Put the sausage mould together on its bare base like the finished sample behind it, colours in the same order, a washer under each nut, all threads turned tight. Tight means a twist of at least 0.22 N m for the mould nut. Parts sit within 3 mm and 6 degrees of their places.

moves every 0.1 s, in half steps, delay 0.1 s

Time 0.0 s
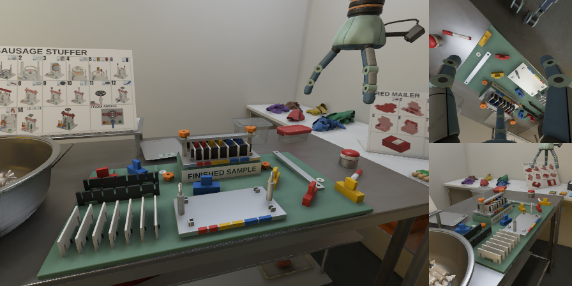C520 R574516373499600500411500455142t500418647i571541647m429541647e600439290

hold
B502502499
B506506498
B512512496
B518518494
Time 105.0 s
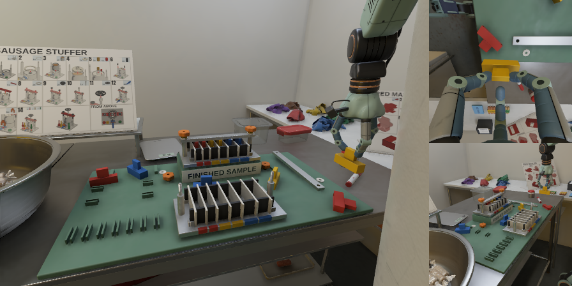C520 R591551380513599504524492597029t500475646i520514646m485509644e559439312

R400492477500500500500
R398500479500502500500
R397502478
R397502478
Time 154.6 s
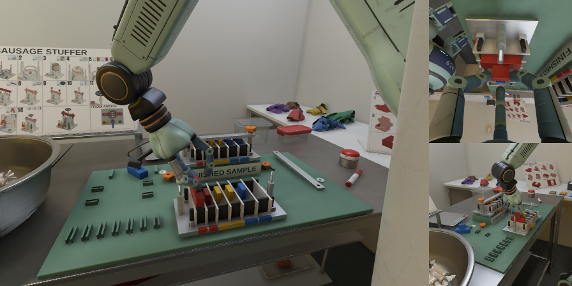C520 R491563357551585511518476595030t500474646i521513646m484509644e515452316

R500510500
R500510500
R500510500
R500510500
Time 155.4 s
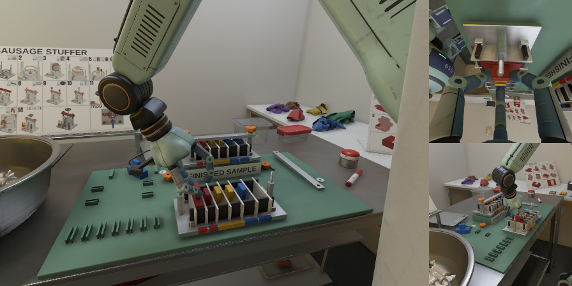C520 R491568357551585511518476595030t500474646i521513646m484509644e513454318

R500510500
R500510500
R500510500
R500510500
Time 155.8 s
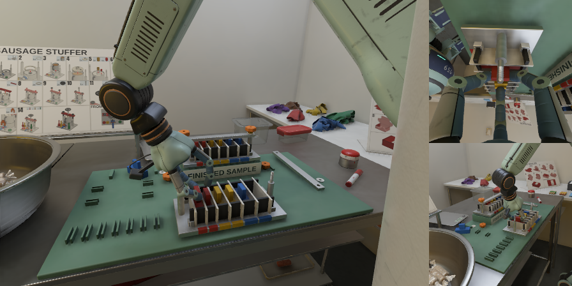C520 R491570357551585511518476595030t500474646i521513646m484509644e512455319

R500512500
R500508500
hold
hold
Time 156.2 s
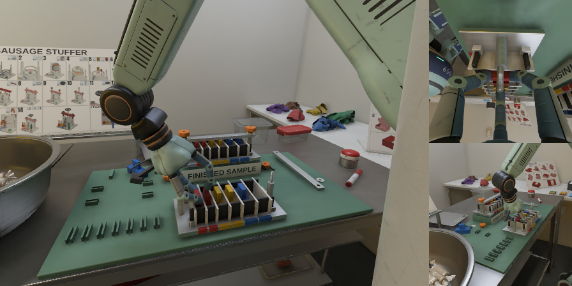C520 R491573357552585511518476595030t500474646i521513646m484509644e511456319

R500502500t500503499i498497499
Rt500500499i499500500
Rt500498500i502501500m498501500
Rt500497500
R500500500i502500500m498501500
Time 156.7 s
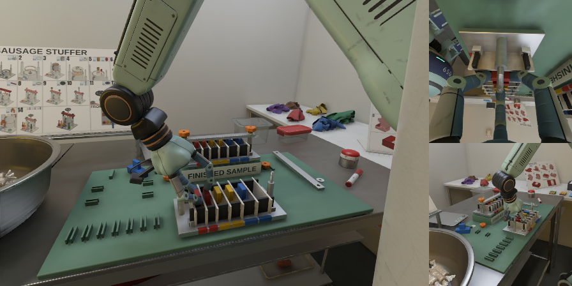C520 R491573357551585511518476595032t500473646i522514646m484509644e511456319

hold
R500486500t500501500
R499462502t500501500
R490438510506506502500m497502501
R473424524516516505500m495503502
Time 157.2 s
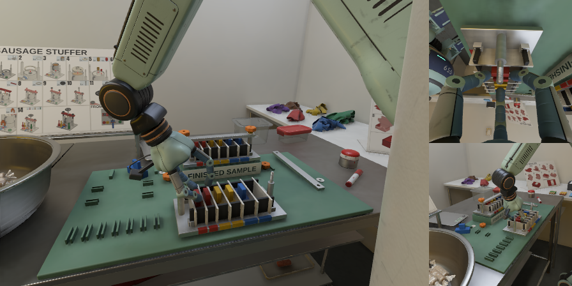C520 R491569357551585511518476595035t500472646i524514646m482510644e513454318

R453436542526530509500t500499500i501500500m495503502
R432466561537542515500m496502501
R420492572542550519500m497502501
R416500574543552520500
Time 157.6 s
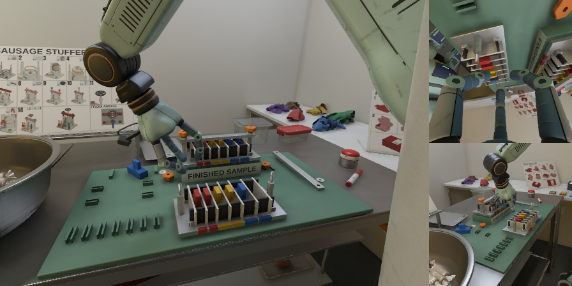C520 R481556366548586517540461583039t500472646i524514646m477513646e513453318

R418500572542552521500
R418502572542550524500
R419502573542550524500
R418502575541552526500
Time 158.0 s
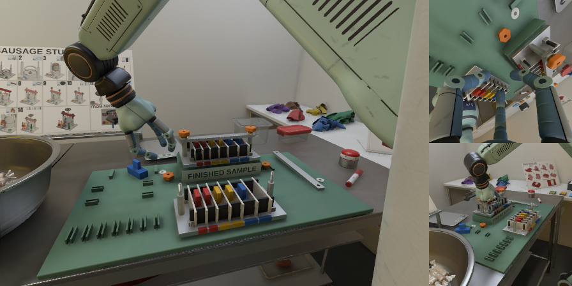C520 R462556382543587526574450545041t500471646i524514646m476514646e503464324

R416504574540550530500
R416508574540550530500
R426524566534544528500
R443554551526534522500
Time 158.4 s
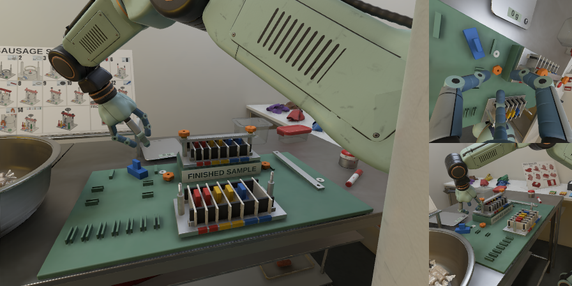C520 R444556398537586535592461498041t500471646i524514646m476514646e492481330

R464568535519522515500
R482564516509510508500
R493542505
R499518502502500501500
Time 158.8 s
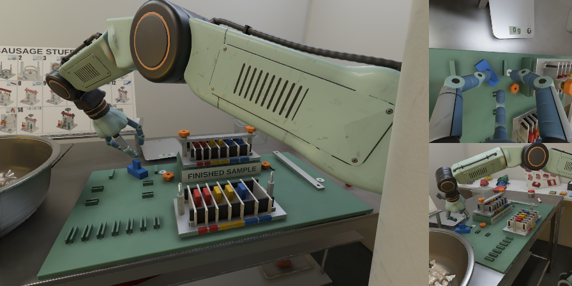C520 R436568406535585540593473476041t500471646i524514646m476514646e485498333

hold
hold
hold
hold
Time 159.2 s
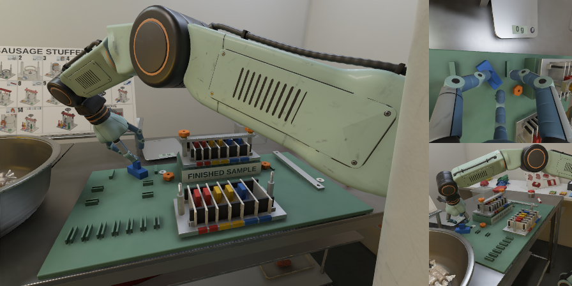C520 R435570406534585540593474476041t500471646i524514646m476514646e485499334

R503512503
R509524505499498502500
R511528509
R510526510
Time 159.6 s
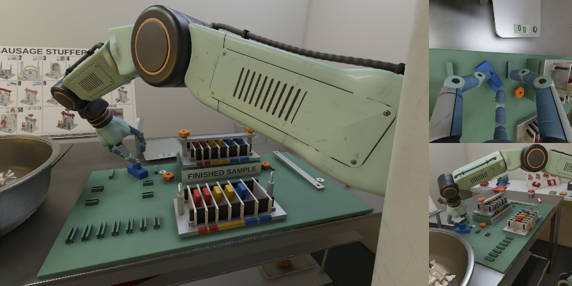C520 R436574407534585540594474477041t500471646i524514646m476514646e485498334

R505518507
hold
hold
Rt500504500i496498500m504498500
hold
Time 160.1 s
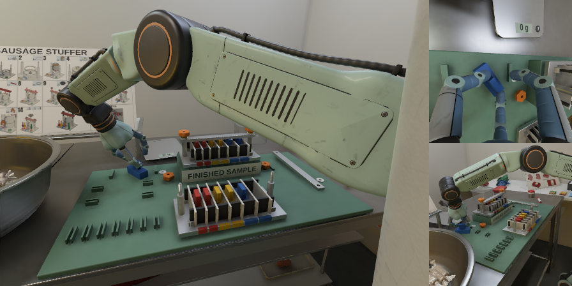C520 R437577408533585540594474477041t500471646i524514646m476514646e486500335

Rt500504500
Rt500501499i498499499m502498499
Rt500504498i495497497m506495497
hold
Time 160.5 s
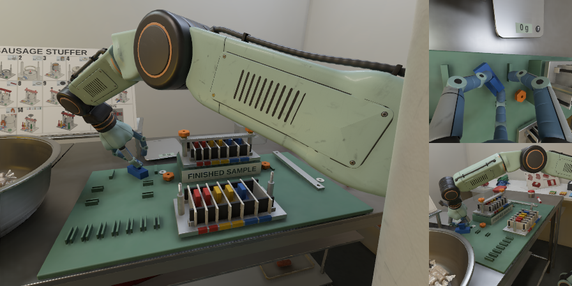C520 R437577408533585540594474477034t500474646i520512646m478514647e486499335

Rt500505499i495498499m506495498
Rt500505499
Ri499499500
hold
R502494501
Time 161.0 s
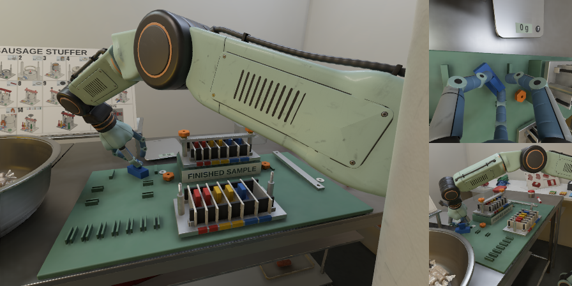C520 R437577408533585540594474477029t500475646i515509644m480514646e486499335

R503470500500498500500
R508442496497494500500m504493497
R527420486488482498500
R549414478478466498500
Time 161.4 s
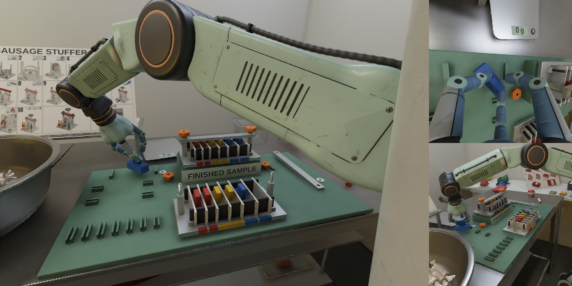C520 R438570408532586540594474479029t500475646i515508644m480514646e487494334

R568434470473450498500
R580470465472442500500
R583490462470438502500
R583498462472436503500
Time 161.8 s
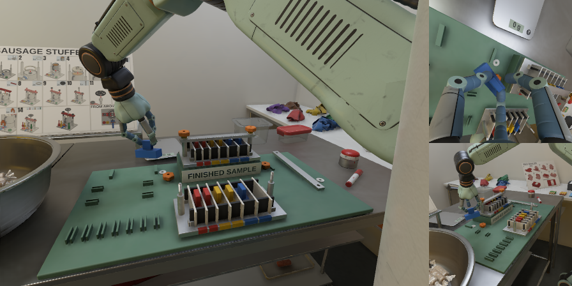C520 R451557402520592534595473517029t500474646i515508644m479513646e503468330

R583500462476434504500
R584500460478434505500
R583500462482434506500
R583500462485432509500
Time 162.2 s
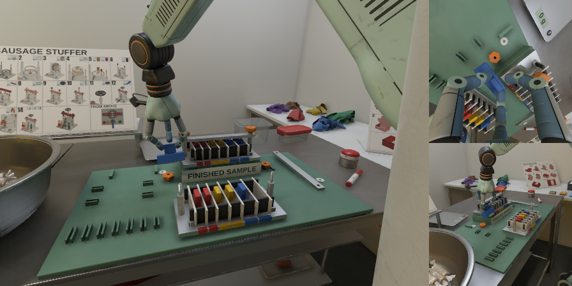C520 R469557393502597523575483564029t500474646i515508644m479513646e521453325

R583500462488432511500
R582502463490432512500t500505498m503493498
R582502463493430515500
R580500462496430517500
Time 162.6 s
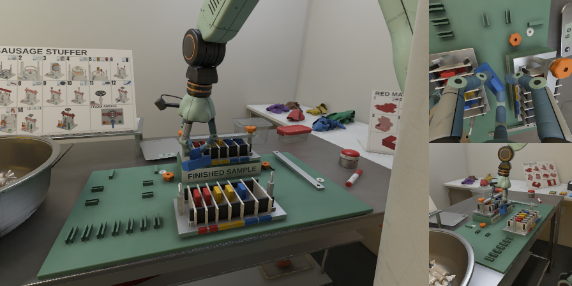C520 R487557385485598512534494594029t500474646i515508644m479513646e536444318

R580500462500432518500
R580500462504432521500
R580502462507434524500
R579502464508436525500
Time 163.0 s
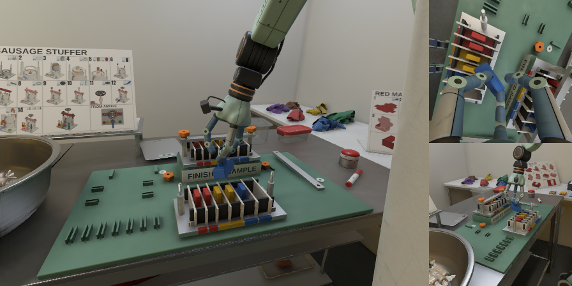C520 R504556376467594500484494599030t500474646i515508644m478512646e546440313

R575504466511436524500
R563510467514442524500
R543518473510458519500
R521524484507474511500
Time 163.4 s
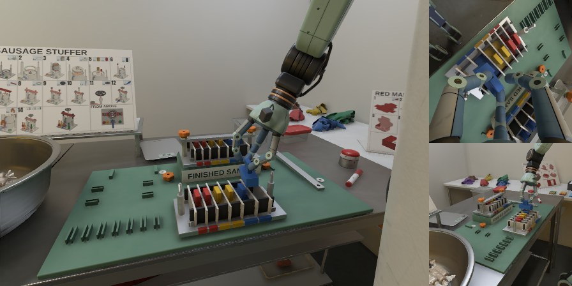C520 R520557368452587490445479581030t500474646i515508644m478512646e551440313

R508518491503488505500
hold
hold
hold
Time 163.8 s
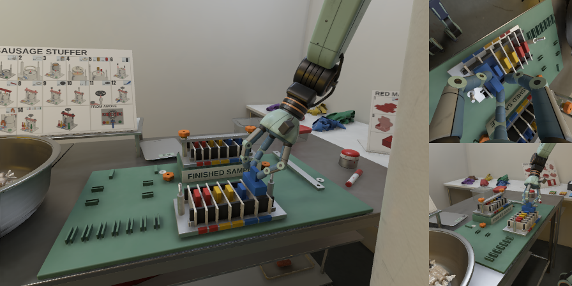C520 R523561366448584487437473573030t500474646i515508644m478512646e552441317

hold
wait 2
R502500501
R503502503498498499500
R505504504
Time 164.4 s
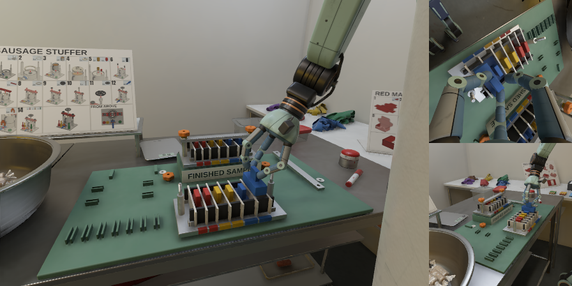C520 R523561366448585487437473573030t500474646i515508644m478512646e552441317

R503504505
R503506503499500502500
R502508501
R500510500
